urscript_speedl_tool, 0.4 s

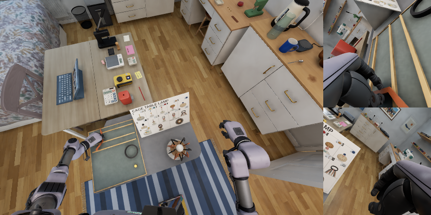R 331 657 127, 8 98 18, -9 -17 98, 11, tips 15 34 124, 22 60 125, 5 60 125, -11 40 66, -27 38 59. L -471 982 121, -7 97 25, -74 12 -66, 0, tips 13 -36 124, 21 -55 126, 5 -44 68, -11 -40 60, -27 -38 55. Base. Head 5 69. Camera 1006, 0 93 36, 100 0 0

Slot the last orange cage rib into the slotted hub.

speedl(in_tool([0.012, 0.002, -0.003, -0.01, 0.08, -0.06]), a=5) # right
rq_move(215) # right
set_thumb([0.000, -0.005, 0.000]) # right
set_index([0.001, 0.005, 0.000]) # right
set_middle([0.000, 0.006, 0.000]) # right
set_ring([0.000, 0.000, 0.000]) # right
set_little([0.000, 0.000, 0.000]) # right
speedl(in_tool([-0.005, 0.000, -0.012, 0.00, 0.00, 0.00]), a=5) # left
rq_move(255) # left
set_thumb([0.000, 0.000, 0.000]) # left
set_index([0.000, 0.000, 0.000]) # left
set_middle([0.000, 0.000, -0.008]) # left
set_ring([0.000, -0.003, -0.006]) # left
set_little([0.000, -0.003, -0.006]) # left
set_base([0.000, 0.000, 0.000])
set_head([0.00, 0.00])
